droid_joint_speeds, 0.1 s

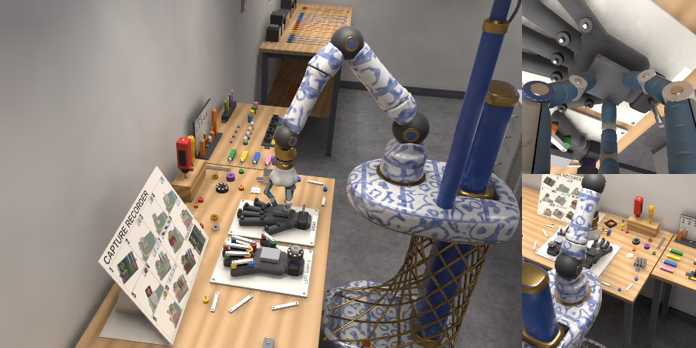R joints 3 37 24 120 -29 29 -137, 436 121 83, 0 1 -100, -100 1 0, 33, tips 0 -24 146, 22 13 146, -22 13 146. Torso joints 590. Base. Camera 295 1400 1013, 14 -83 -54, -98 -18 3

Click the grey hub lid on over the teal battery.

[0.00, 0.00, 0.00, 0.00, 0.00, 0.00, 0.00, 0.80, 0.000, 0.000, 0.000, 0.000, 0.000, 0.000, 0.000, 0.000, 0.000, 0.000, 0.000, 0.000, 0.00]
